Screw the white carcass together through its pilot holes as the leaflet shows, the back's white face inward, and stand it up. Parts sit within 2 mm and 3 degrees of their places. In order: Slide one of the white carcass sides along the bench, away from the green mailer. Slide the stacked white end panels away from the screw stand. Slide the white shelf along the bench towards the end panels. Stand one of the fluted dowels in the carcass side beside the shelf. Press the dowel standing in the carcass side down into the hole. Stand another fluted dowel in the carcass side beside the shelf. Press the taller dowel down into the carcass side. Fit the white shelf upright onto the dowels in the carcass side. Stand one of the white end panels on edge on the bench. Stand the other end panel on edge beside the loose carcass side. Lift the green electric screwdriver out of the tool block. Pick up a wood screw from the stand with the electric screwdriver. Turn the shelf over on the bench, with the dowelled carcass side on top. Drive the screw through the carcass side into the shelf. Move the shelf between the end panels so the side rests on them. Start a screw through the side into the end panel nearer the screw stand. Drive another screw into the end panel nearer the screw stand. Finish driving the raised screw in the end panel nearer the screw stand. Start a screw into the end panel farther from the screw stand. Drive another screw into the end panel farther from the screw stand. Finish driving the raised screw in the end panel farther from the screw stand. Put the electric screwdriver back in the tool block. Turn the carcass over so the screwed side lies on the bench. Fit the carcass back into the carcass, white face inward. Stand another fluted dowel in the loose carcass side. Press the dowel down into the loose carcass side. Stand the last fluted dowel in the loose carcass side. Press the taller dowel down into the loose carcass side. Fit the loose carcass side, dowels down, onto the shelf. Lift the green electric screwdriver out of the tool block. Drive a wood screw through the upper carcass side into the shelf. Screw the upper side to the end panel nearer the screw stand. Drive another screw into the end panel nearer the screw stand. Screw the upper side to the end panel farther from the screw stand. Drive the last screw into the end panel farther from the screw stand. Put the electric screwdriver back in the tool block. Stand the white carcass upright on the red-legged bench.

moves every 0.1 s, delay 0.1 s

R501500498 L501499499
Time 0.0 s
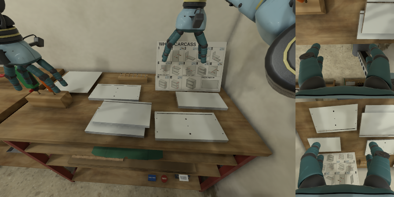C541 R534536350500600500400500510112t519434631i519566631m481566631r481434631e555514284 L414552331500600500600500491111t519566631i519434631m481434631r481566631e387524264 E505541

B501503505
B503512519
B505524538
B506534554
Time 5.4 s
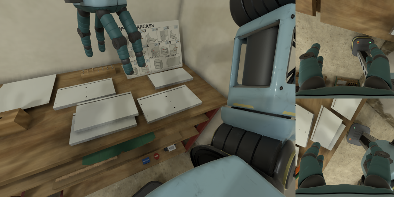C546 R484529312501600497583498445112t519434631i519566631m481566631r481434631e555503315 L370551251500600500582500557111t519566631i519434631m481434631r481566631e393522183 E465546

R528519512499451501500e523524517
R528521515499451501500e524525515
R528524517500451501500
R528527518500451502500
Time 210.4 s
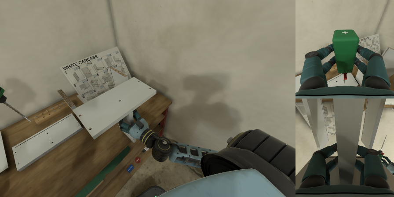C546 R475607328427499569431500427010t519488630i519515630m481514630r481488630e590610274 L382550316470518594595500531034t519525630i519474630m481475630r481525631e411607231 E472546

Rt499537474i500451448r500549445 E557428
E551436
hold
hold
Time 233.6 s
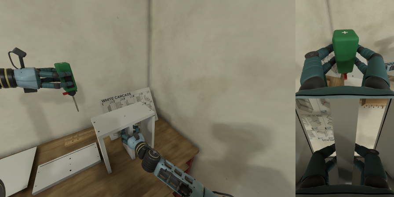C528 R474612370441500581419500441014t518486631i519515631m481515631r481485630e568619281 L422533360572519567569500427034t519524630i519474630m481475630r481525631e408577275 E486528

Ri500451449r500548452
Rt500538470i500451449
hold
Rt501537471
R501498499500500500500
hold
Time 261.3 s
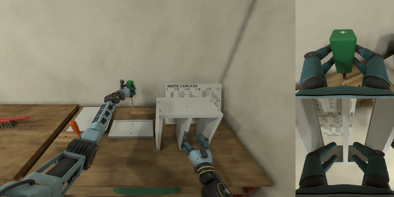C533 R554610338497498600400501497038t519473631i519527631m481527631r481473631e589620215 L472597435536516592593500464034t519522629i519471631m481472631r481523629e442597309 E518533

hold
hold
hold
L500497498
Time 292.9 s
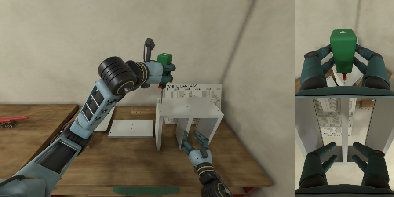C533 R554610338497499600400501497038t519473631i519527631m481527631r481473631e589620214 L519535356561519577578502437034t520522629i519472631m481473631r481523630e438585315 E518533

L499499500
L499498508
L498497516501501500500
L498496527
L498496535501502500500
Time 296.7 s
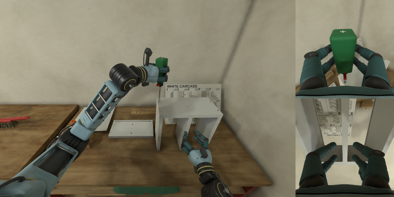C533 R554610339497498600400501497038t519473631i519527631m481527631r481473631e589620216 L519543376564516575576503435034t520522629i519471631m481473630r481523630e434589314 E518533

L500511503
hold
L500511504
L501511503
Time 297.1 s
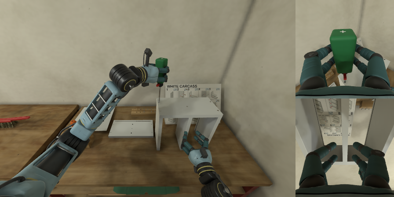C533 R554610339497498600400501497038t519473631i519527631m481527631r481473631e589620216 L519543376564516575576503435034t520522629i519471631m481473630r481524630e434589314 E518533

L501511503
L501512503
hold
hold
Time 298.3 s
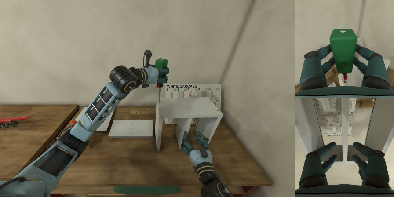C533 R554610339497498600400501497038t519473631i519527631m481527631r481473631e589620216 L518545377563516576576503436034t520522629i519471631m481473630r481524630e434590314 E518533

L501513503499501502500
hold
hold
L501513504
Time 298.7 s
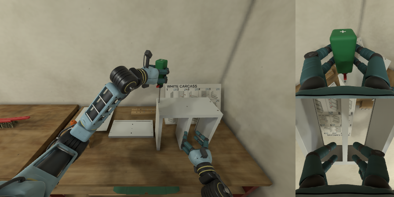C533 R554610339497498600400501497038t519473631i519527631m481527631r481473631e589620216 L518545376563516576577503436034t520522629i519471631m481473630r481524630e434590314 E518533

hold
L500513504
L500513504
L501513504
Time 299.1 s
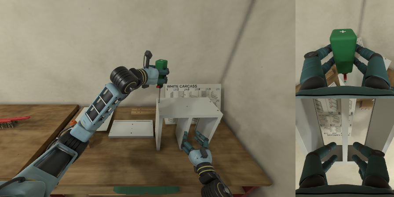C533 R554610339497498600400501497038t519473631i519527631m481527631r481473631e589620216 L518545377563516576577503436034t520522629i519471631m481473630r481524630e434590314 E518533

L501514504
hold
hold
L501514504
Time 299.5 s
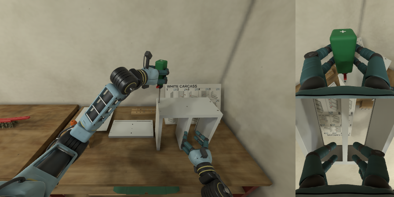C533 R554610339497498600400501497038t519473631i519527631m481527631r481473631e589620216 L518546377563516576577503436034t520522629i519471631m481473630r481524630e434590314 E518533

hold
L501514504
L501514504
L501514504
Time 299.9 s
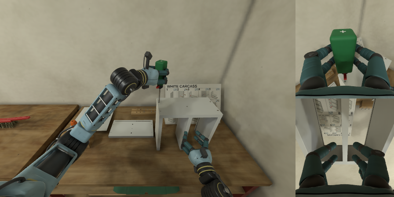C533 R554610339497498600400501497038t519473631i519527631m481527631r481473631e589620216 L518546377563516576577503436034t520522629i519471631m481473630r481524630e434590314 E518533

L501515505
hold
L501515505
hold
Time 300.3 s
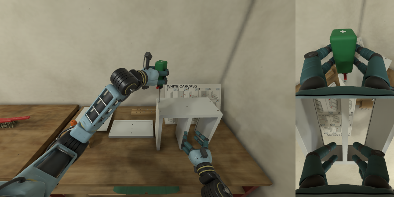C533 R554610339497498600400501497038t519473631i519527631m481527631r481473631e589620217 L518546377563516576577503436034t520522629i519471631m481473630r481524630e434591314 E518533

L501515504e499507496
L501515504
L501515505
L501515505
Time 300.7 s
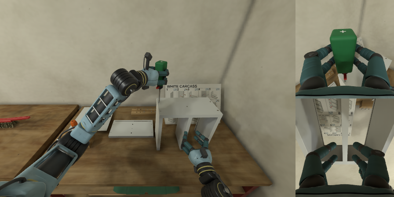C533 R554610339497498600400501497038t519473631i519527631m481527631r481473631e589620217 L518547377563516576577503436034t520522629i519471631m481473630r481524630e434591313 E518533

hold
hold
hold
hold
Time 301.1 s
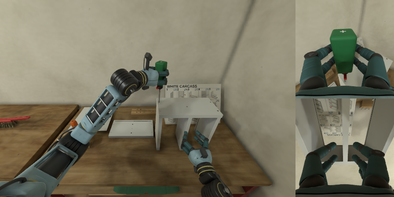C533 R554610339497498600400501497038t519473631i519527631m481527631r481473631e589620217 L518547377563516576577503436034t520522629i519471631m481473630r481524630e434592313 E518533

L501515505
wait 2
L501511504
L501507502
L501502501
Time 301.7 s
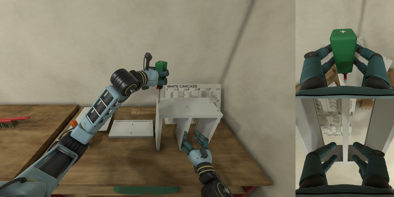C533 R554610339497498600400501497038t519473631i519527631m481527631r481473631e589620217 L518547377563516576577503436034t520522629i519471631m481473630r481524630e434592313 E518533

L501499500
L500498499
hold
L499502498
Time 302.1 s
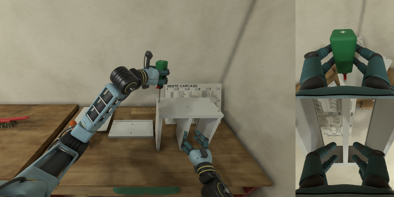C533 R554610339497499600400501497038t519473631i519527631m481527631r481473631e589620215 L519546375563518576577503436034t520522629i519472631m481473630r481524630e434590312 E518533

L499505499
L499508501
L500510502
L500512504
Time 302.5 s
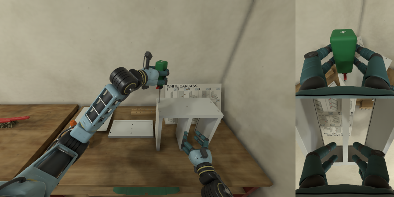C533 R554610339497498600400501497038t519473631i519527631m481527631r481473631e589620215 L518546375563517576576503436034t520522629i519472631m481473630r481524630e434591312 E518533

L501514504
L501515504
hold
L501515505
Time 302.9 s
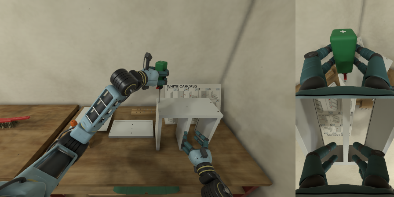C533 R554610339497498600400501497038t519473631i519527631m481527631r481473631e589620216 L518547376563516576577503436034t520522629i519471631m481473630r481524630e434591313 E518533

hold
hold
L501510504
L501505503
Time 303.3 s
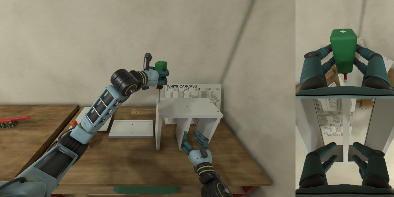C533 R554610339497498600400501497038t519473631i519527631m481527631r481473631e589620217 L518547377562516577577503436034t520522629i519471631m481473630r481524630e434592313 E518533

L501498501
L501491500
L500482498
L499474496
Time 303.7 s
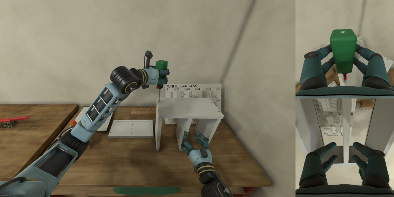C533 R554610339497499600400501497038t519473631i519527631m481527631r481473631e589620215 L519546376563519576577503436034t520522629i519472631m481473630r481524630e434590312 E518533

L498471494
L499474495
L500479497
L500485499
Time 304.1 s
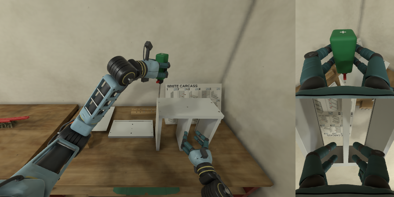C533 R554610338497499600400501497038t519473631i519527631m481527631r481473631e589620215 L518538375564518575576503435034t520522629i519472631m481473630r481523630e436585315 E518533

L500490499
hold
hold
hold
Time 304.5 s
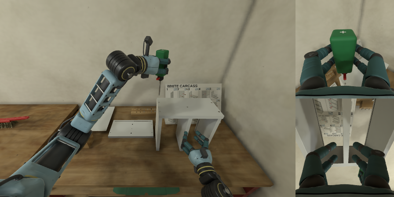C533 R554610338497499600400501497038t519473631i519527631m481527631r481473631e589620214 L518535375564518575576503435034t520522629i519472631m481473630r481523630e437583316 E518533

L500499498
hold
hold
hold
L500500498
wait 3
R497500494500502500500t500499500i500501500m500501500r500499500
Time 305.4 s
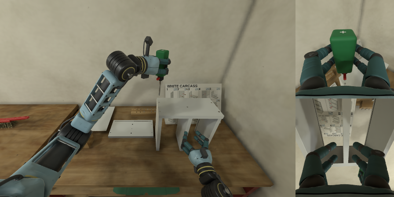C533 R554610338497499600400501497038t519473631i519527631m481527631r481473631e589620214 L519535375564518575576503435034t520522629i519472631m481473630r481523630e437583316 E518533

R495501490499503501500
R494501489499504501500
R495501490499503501500
R497500493
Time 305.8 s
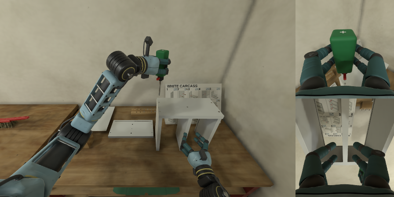C533 R553611336500499600400500500040t519472631i519528631m481528631r481472631e587621213 L519535375564518575576503435034t520522629i519472631m481473630r481523630e437583316 E518533

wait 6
R499500499
hold
hold
hold
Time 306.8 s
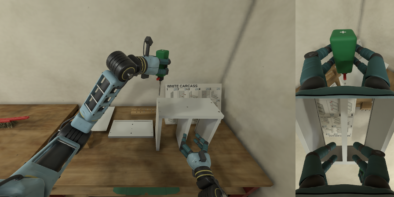C533 R552611335501500600400500501040t519472631i519528631m481528631r481472631e586621212 L519535375564518575576503435034t520522629i519472631m481473630r481523630e437583316 E518533

R500500503
R500500509
R500500517500501500500
R500499523
R500499528
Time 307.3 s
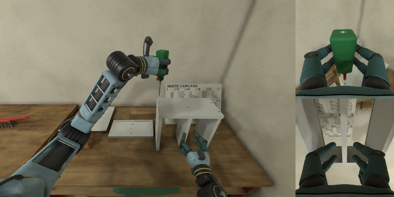C533 R552611338501500600400500501040t519472631i519528631m481528631r481472631e585621214 L519535375564518575576503435034t520522629i519472631m481473630r481523630e437583316 E518533

R501499530
R501499532
R501499532
R500499532
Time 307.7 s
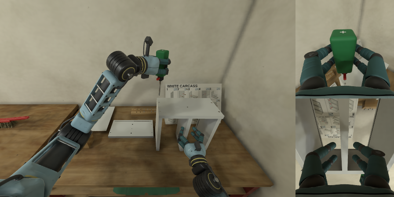C533 R553611347502500600400500502040t519472631i519528631m481528631r481472631e583622223 L519535375564518575576503435034t520522629i519472631m481473630r481523630e437583316 E518533

R500499531
R500499528
R500499525
R501499519
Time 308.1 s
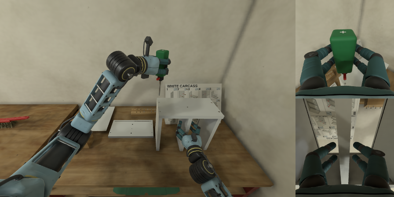C533 R553611357502500600400500502040t519472631i519528631m481528631r481472631e581621232 L519535375564518575576503435034t520522629i519472631m481473630r481523630e437583316 E518533

R501499514
R500499508
hold
hold
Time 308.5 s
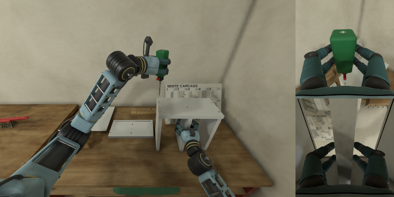C533 R553611363502500600400500502040t519472631i519528631m481528631r481472631e580620236 L518535375564518575576503435034t520522629i519472631m481473630r481523630e437583316 E518533

hold
hold
Rt500505500i500496500m500495500r500505500
hold
Ri500496500
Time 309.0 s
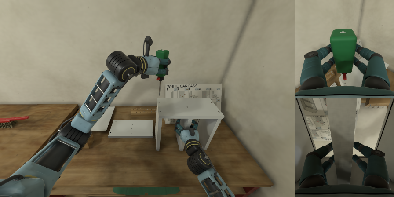C533 R553611363502500600400500502036t519474631i519526631m481526631r481474631e579620237 L518535375564518575576503435034t520522629i519472631m481473630r481523630e437583316 E518533

Rt500504500i500496500m500496500r500504500
Rt500504500i500496500m500496500r500504500
Rt500504500i500496500m500496500r500504500
Rt500504500i500496500m500496500r500504500
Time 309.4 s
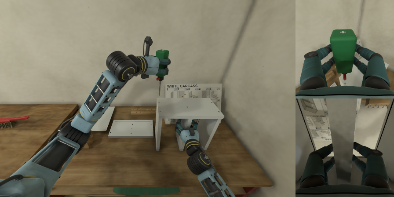C533 R553611363502500600400500502026t519479631i519522631m481521631r481479631e579620237 L518535375564518575576503435034t520522629i519472631m481473630r481523630e437583316 E518533

Rt500504500i500496500m500496500r500504500
Rt500504500i500496500m500496500r500504500
Rt500504500i500496500m500496500r500504500
Rt500504500i500496500m500496500r500504500
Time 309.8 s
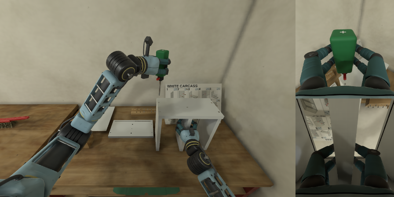C533 R553611363502500600400500502017t519484631i519517631m481517631r481483631e579620237 L518535375564518575576503435034t520522629i519472631m481473630r481523630e437583316 E518533

R501499499t500499500i500501500m500501500r500504500
Rt500501500i500499500m500499500r500500501
Rt500516492i500475488m500474487r500523488
Rt500531481i500455468m500455467r500542468
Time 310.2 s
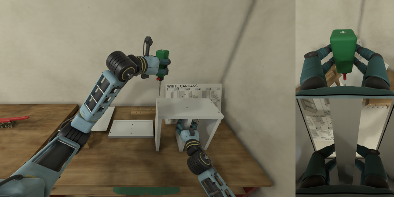C533 R553611363502500600400500502016t519485631i519518631m481517631r481485631e580620237 L519535375564518575576503435034t520522629i519472631m481473630r481523630e437583316 E518533

Rt500538470i500448448m500448447r500550447
Rm500449448r500548449
Rt500536472i500450449
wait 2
R501495500
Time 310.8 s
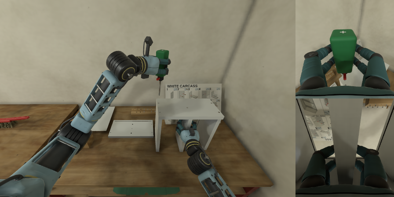C533 R553611363501500600400500501010t519488629i519515630m481515630r481488630e580620237 L519535375564518575576503435034t520522629i519472631m481473630r481523630e437583316 E518533

R501492500
R500492503
R499492504
hold
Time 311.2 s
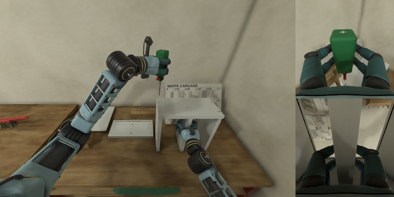C533 R553610363502500600400500502010t519488629i519515630m481515630r481488630e580619237 L518535375564518575576503435034t520522629i519472631m481473630r481523630e436583315 E518533

R499492500500501501500
hold
hold
Rr500547451
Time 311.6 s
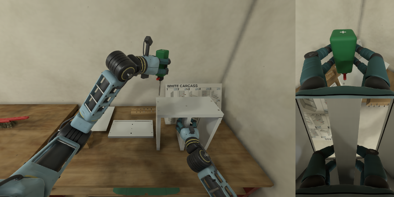C533 R553609364502501600400501502010t518488629i519514630m481515630r481489630e580619238 L518535374564518575576503435034t520522629i519472631m481473630r481523630e437583315 E518533

hold
hold
R500495498501499504500
R500495500501499505500
R500495500500499505500
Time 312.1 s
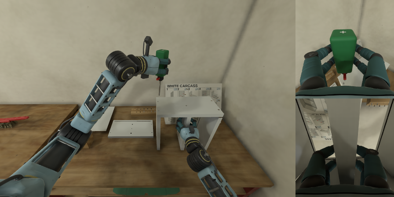C533 R553609364502501600400501502010t518488629i519514630m481515631r481489630e580619238 L518535374564518575576503435034t520522629i519472631m481473630r481523630e436583315 E518533

hold
R500495498
hold
hold
